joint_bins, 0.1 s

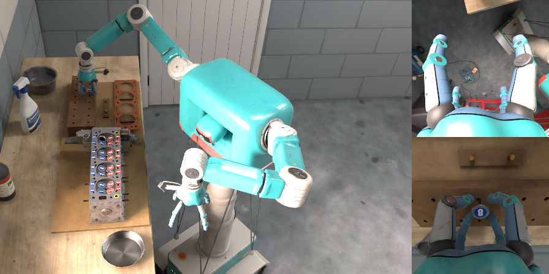R joints 46 115 -81 92 116 -58 -30, 267 -678 104, 1 0 -100, 98 20 1, 36, tips 0 -24 123, 25 0 123, 0 25 123, -25 0 123. L joints 98 68 -73 96 -71 98 -39, 460 277 311, 0 0 -100, 0 -100 0, 126, tips 0 73 123, 73 0 123, 0 -73 123, -73 0 123. Torso joints 493. Base. Camera 1070 910 1441, -52 -52 -68, -75 66 8

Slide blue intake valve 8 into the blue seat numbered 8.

128 128 128 128 128 128 128 57 128 129 128 127 128 128 128 127 128 129 128 128 128 128 128 128 128 128 128 255 128 128 128 128 128 128 128 128 128 128 128 128 128 128 128 128
